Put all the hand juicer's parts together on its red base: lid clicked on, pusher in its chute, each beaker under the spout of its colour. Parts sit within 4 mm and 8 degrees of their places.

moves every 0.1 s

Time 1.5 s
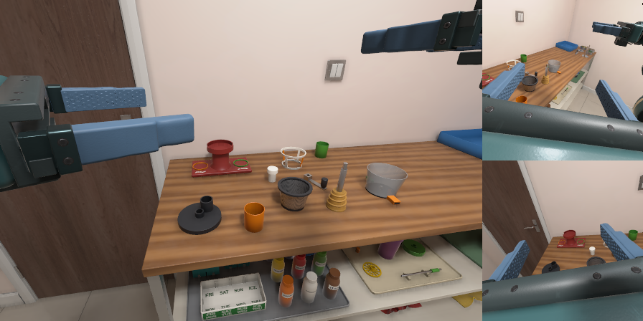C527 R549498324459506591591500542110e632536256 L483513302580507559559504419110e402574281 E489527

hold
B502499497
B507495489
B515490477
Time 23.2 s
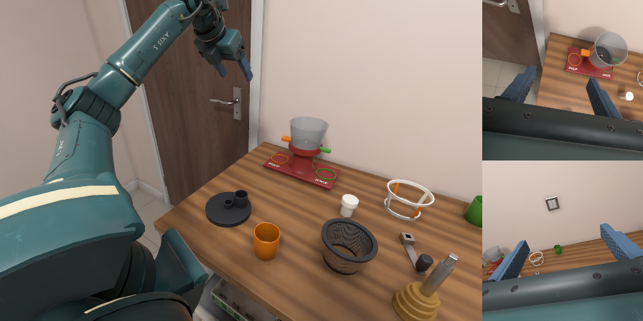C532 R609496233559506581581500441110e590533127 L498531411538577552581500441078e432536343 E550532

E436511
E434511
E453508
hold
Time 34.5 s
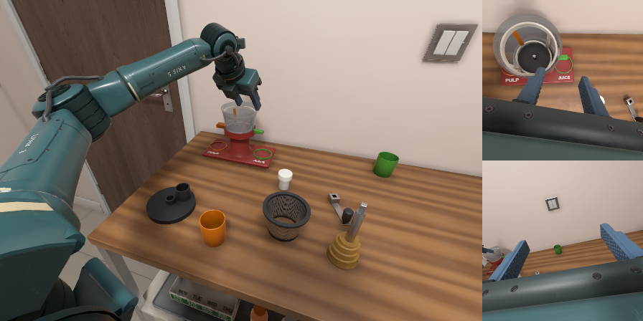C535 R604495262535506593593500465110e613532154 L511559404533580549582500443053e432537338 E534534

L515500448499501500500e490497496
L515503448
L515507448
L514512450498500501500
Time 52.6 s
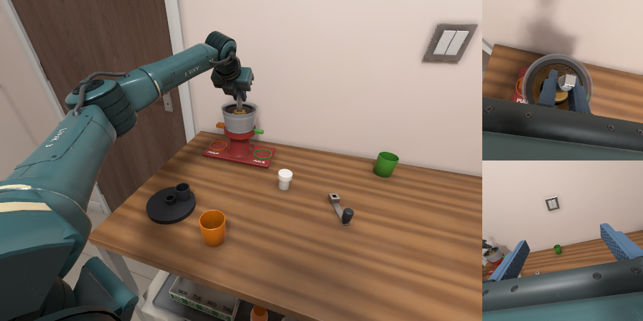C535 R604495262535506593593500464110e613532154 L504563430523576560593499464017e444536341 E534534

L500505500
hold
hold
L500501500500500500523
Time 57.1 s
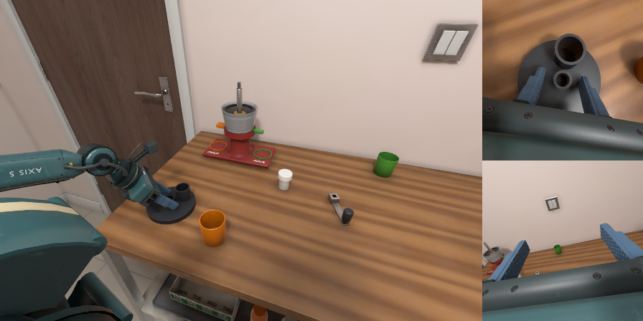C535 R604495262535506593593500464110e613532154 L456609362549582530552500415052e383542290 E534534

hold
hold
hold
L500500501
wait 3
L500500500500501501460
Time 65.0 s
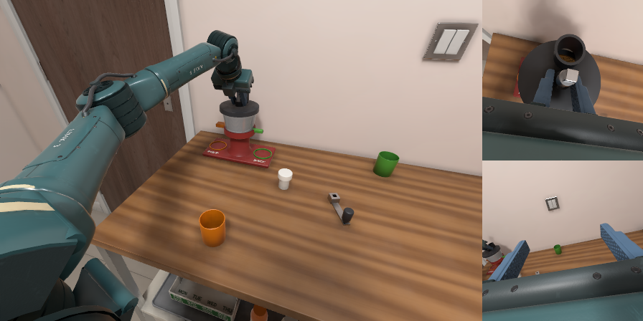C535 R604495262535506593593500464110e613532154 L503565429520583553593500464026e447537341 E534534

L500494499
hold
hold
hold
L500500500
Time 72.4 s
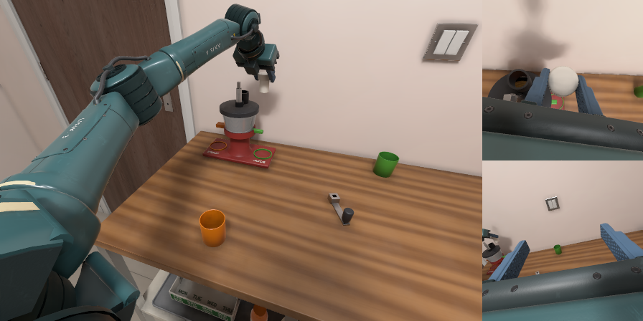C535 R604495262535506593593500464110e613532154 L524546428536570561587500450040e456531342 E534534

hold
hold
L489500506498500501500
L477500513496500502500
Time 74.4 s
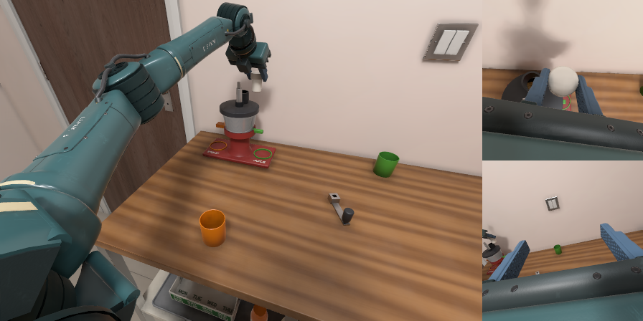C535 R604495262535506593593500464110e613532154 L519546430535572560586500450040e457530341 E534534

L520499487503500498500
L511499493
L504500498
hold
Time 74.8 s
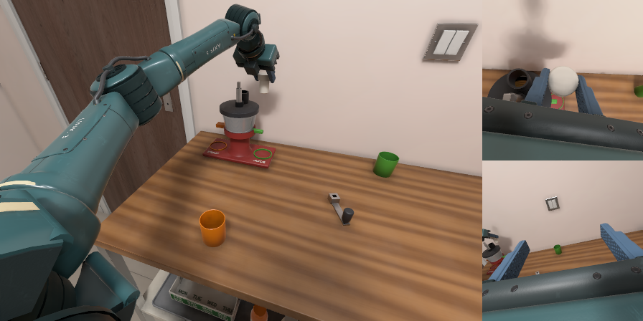C535 R604495262535506593593500464110e613532154 L524546428536571561586500450040e456531341 E534534

hold
L489500507498500501500
L477500514496500502500
L470500519495500502500
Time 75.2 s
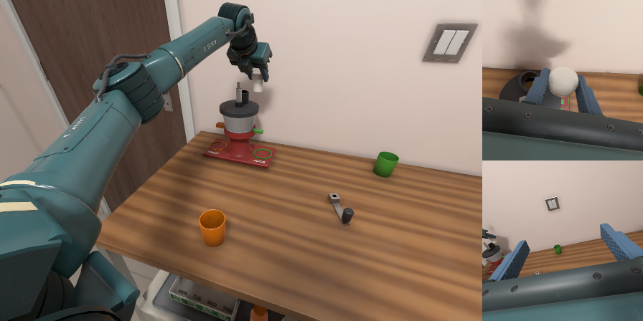C535 R604495262535506593593500464110e613532154 L517546432534574558586499450040e457530341 E534534

L469501519495500503500
L474505515496500503500
L482507510498500502500
L490511506499500501500
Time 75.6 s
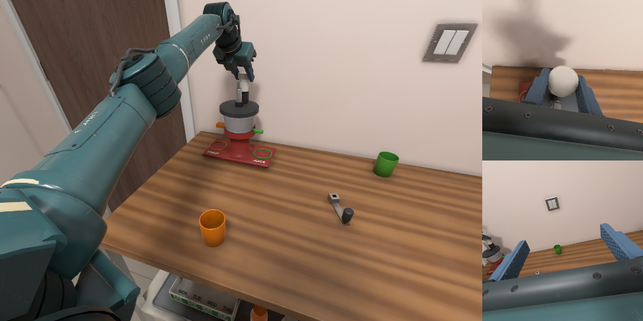C535 R604495262536506593593500464110e613532154 L508548438532577554586500449040e465527340 E534534

L496513502
L499509501
L499509500
hold
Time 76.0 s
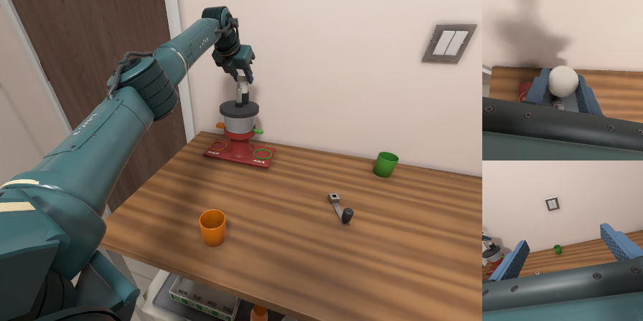C535 R604495262535506593593500464110e613532154 L508549438533577555586499449040e463528341 E534534

hold
L500501500
L502493499
L511490494501500500500
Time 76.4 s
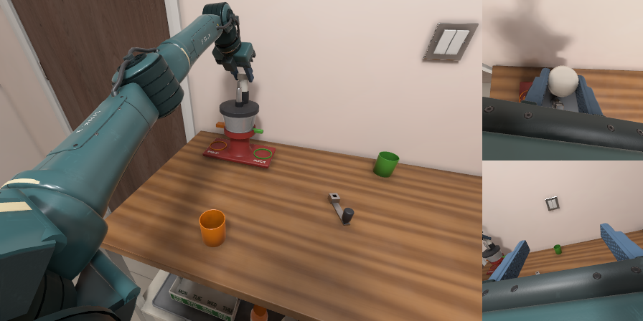C535 R604495262536506593593500464110e613532154 L508547438532578554586499449040e466526340 E534534

L520491488504500498500
L525498485505499498500
L528500483504500497500
L527499484504501497500
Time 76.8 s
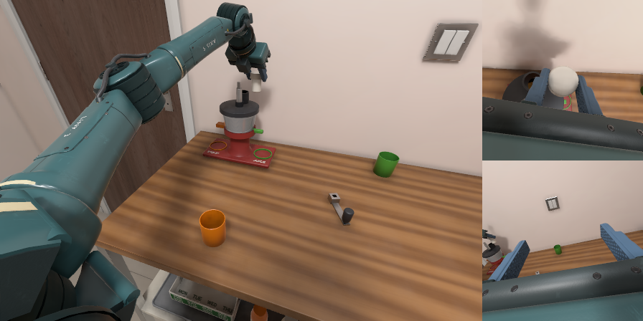C535 R604495262535506593593500464110e613532154 L519546431535573559586500450040e457530341 E534534

L521499487503500498500
L513499492502500498500
hold
L500500499
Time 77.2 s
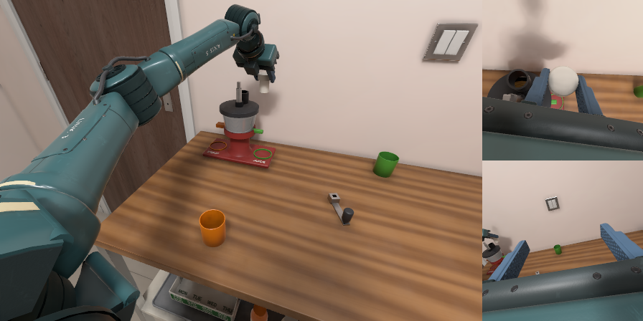C535 R604495262535506593593500464110e613532154 L524546428536570561586499450040e455531342 E534534

hold
hold
L489500507498500502500
L478501514496500503500
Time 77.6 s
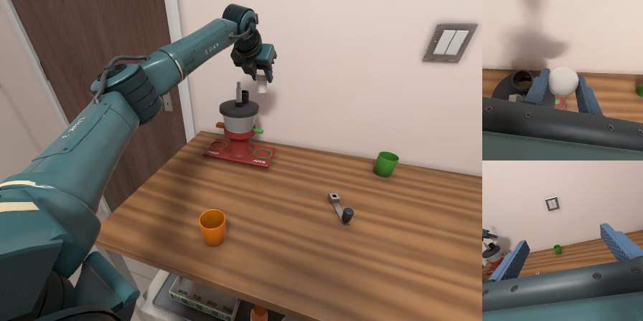C535 R604495262535506593593500464110e613532154 L520546430535572560586500450040e456530342 E534534

L470500519495500503500
L469501519495500503500
L474504515496500503500
L481508511497500502500
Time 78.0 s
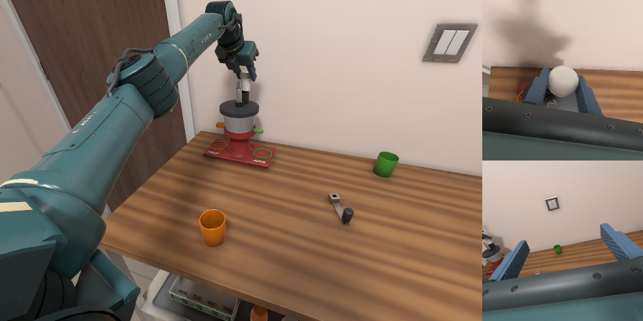C535 R604495262536506593593500464110e613532154 L509547437532577554586500449040e463527341 E534534

L490511506
L497513502
L499509500
hold
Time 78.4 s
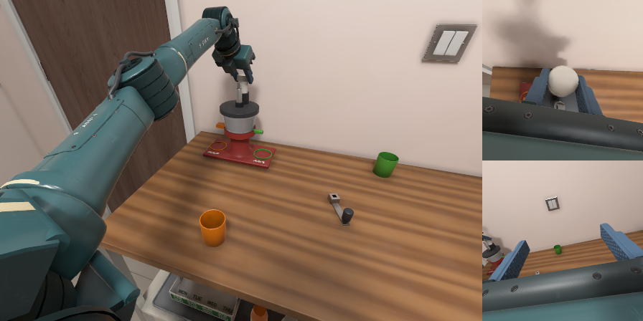C535 R604495262535506593593500464110e613532154 L508549438533577555586500449040e463528341 E534534

L500509500
hold
L500508500
L500502500500500501500
L500495500502500500500
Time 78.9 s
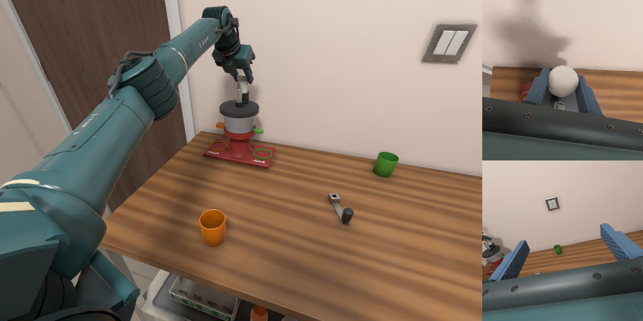C535 R604495262535506593593500464110e613532154 L508549438532577555586500449040e463528341 E534534

L500492501505500497500
L500491501507500496500
L500496500505500497500
hold
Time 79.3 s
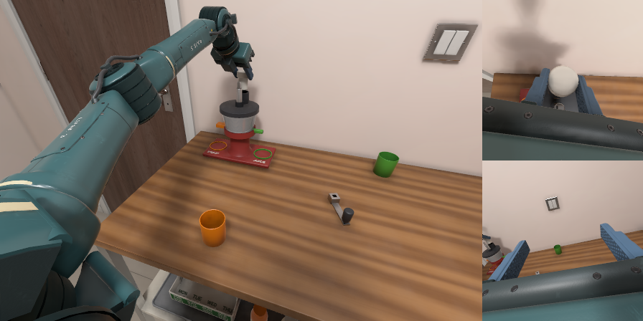C535 R604495262535506593593500464110e613532154 L508546438535571561586500449040e455530341 E534534

hold
hold
hold
hold
L500505500
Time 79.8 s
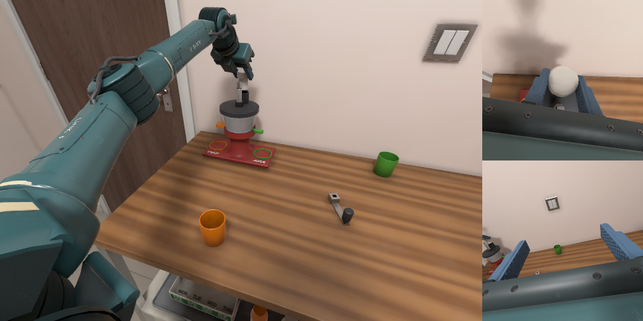C535 R604495262535506593593500464110e613532154 L508546438536571561586500449040e455530341 E534534

L500510500
L499513500
L499513500
L500508500
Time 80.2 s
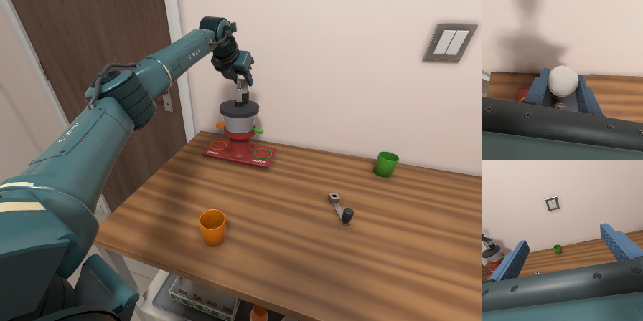C535 R604495262535506593593500464110e613532154 L507552438536571561586500449040e453533342 E534534

hold
hold
hold
L500509500
L500517500
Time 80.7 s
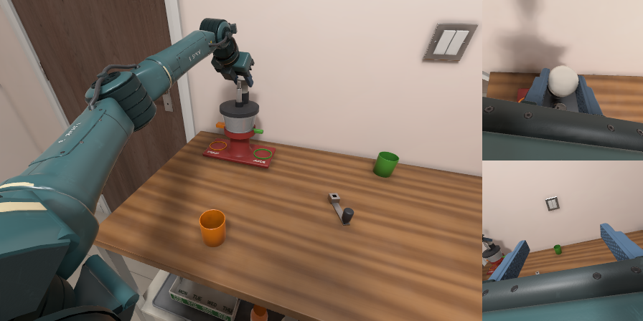C535 R604495262535506593593500464110e613532154 L508553438536571561586500449040e452534342 E534534

L499518500
L499513500
hold
L500502500500500500514
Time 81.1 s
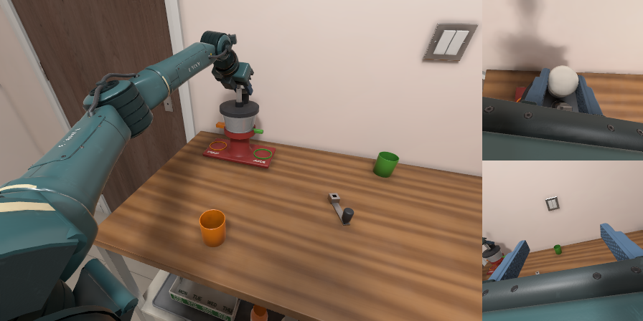C535 R604495262535506593593500464110e613532154 L508558438536571561586500449040e450537342 E534534

hold
hold
hold
L500498499
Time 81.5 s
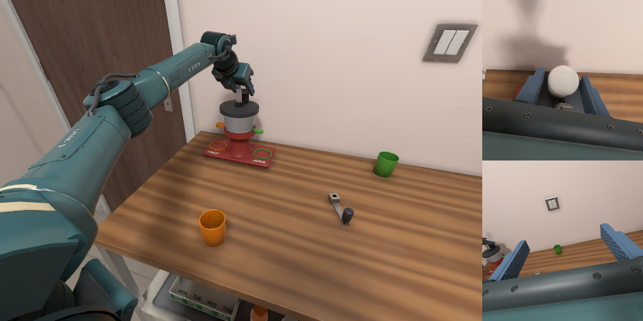C535 R604495262535506593593500464110e613532154 L507559438536571561586500449054e450537342 E534534

L498488496
L496477492500500500494
L494468490
L495464490500499500500
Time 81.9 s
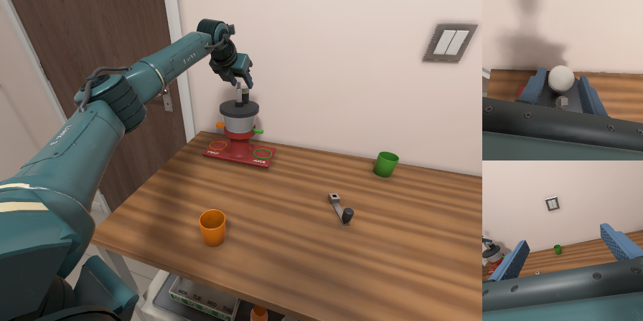C535 R604495262535506593593500464110e613532154 L506550435536571561586500449048e448534341 E534534

L501459489499496500500
L510459485499494500500
L522473475499494501500e504483497
L532490466499494501500e500490498
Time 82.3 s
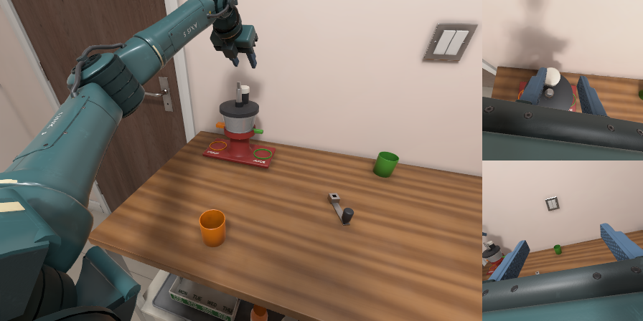C535 R604495262536506593593500464110e613532154 L510535428531572563590500455048e449526340 E534534

L537500461499494500500
L538501460499494500500
L538500460498494500500
L538500460498494500500
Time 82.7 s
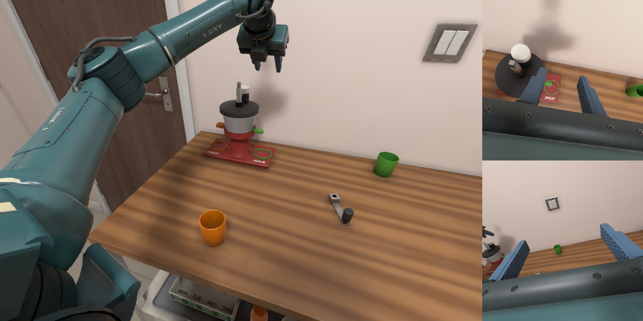C535 R604495262535506593593500464110e613532154 L525535411525573564593500464048e452524340 E534534

L537502460499494500500
L536506461499494501500
L535514462498494501500
L534522464498493500500
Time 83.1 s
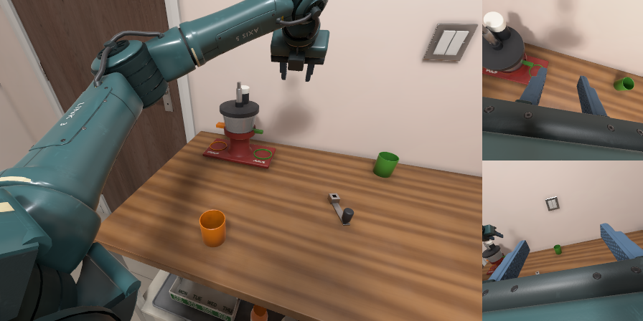C535 R604495262536506593593500464110e613532154 L540538394518574565596500473048e462522340 E534534

L530532468499493500500
L526539472499494500500
L523544475499494500500
L520546477499494500500e521512499
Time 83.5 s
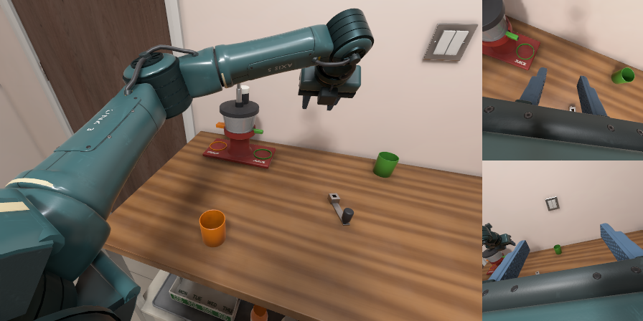C535 R604495262536506593593500464110e613532154 L551553381512575565598500482048e471527339 E534534

L520547477499494500500e522514498
L520545478499494500500
L520546477498494501500
L520547477498494500500
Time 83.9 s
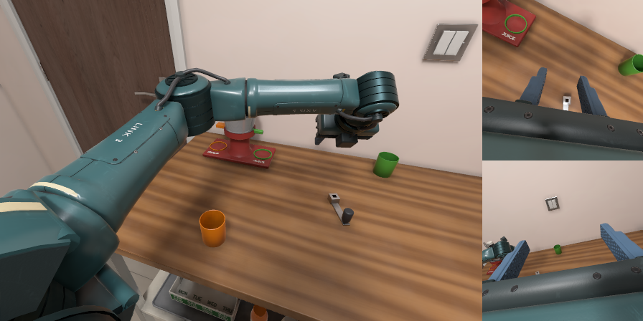C535 R604495262536506593593500464110e613532154 L560573371505576565600500491048e482534338 E534534

L520547477499494500500
L519544479500495500500
L516536482499496500500
L511526487499497500500
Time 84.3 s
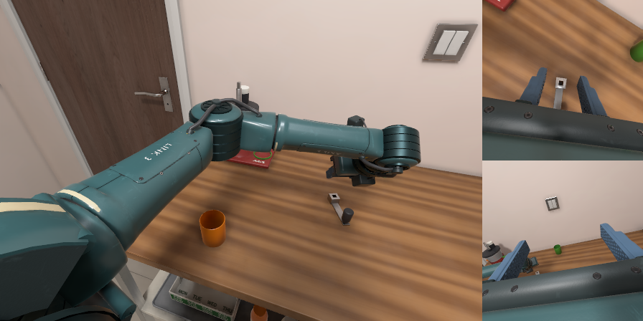C535 R604495262536506593593500464110e613532154 L568592362500577564600500499048e492543334 E534534

L506514493500498500500
hold
hold
hold
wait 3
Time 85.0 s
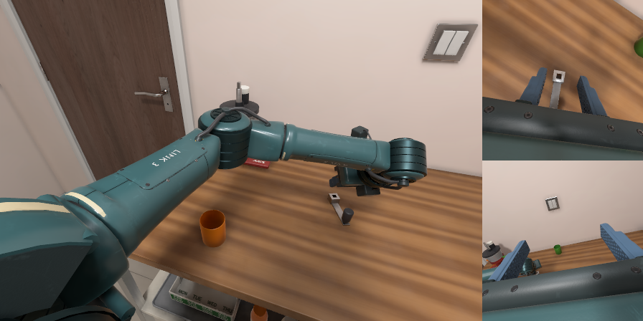C535 R604495262535506593593500464110e613532154 L569595360499577564600500501048e495545332 E534534

hold
L499512504500498500500
L498524507500497500500
L499530508500498500500
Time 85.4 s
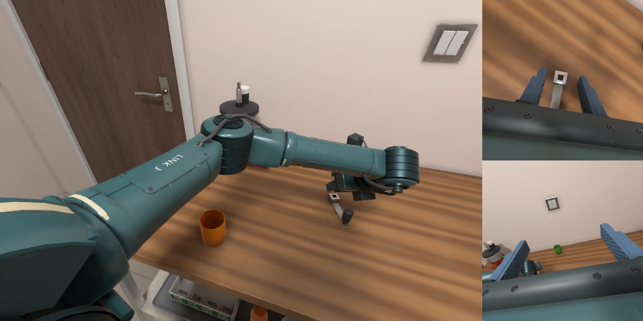C535 R604495262535506593593500464110e613532154 L569602362497577564600500504048e496548332 E534534

L500528507500499499500
L499527506
L499524505
L500514503500500500500
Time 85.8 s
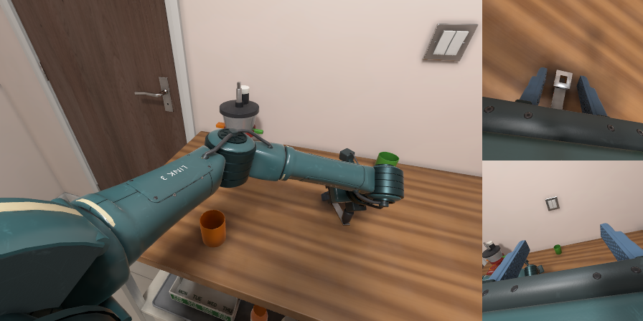C535 R604495262535506593593500464110e613532154 L569612365497577564600500505048e496554331 E534534

hold
hold
hold
L500500500500500500460
L500500500500500500460
